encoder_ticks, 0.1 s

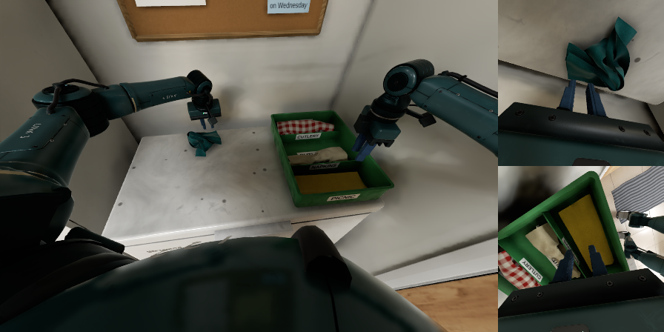R joints 83 31 -79 78 82 -97 -54, 547 -170 155, 0 -1 -100, -98 -18 0, 30. L joints 82 45 -92 69 -110 71 -119, 617 369 83, 28 18 -94, -54 84 0, 21. Torso joints 435. Base. Camera 104 25 510, 62 20 -75, 31 -95 0
2996,2396,1153,2932,2984,949,1432,30,2980,2560,1003,2832,797,2856,695,21,435,0,0,2048

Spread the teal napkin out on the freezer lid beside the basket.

2996,2396,1153,2931,2984,949,1432,30,2980,2560,1003,2832,795,2853,692,21,435,0,0,2048
